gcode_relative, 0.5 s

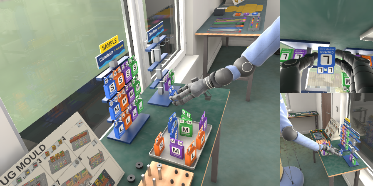R 825 -369 72, 84 15 -52, -18 98 0, 49, tips 0 -36 176, 15 35 178, -15 35 178. Base. Camera 325 494 692, 57 -65 -50, -80 -59 -13

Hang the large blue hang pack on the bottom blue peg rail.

G91 G1 X21.3 Y2.4 Z4.6 A-0.6 B2.9 C-0.3 S34.2
M100 (base) -0.2 0.0 -0.1
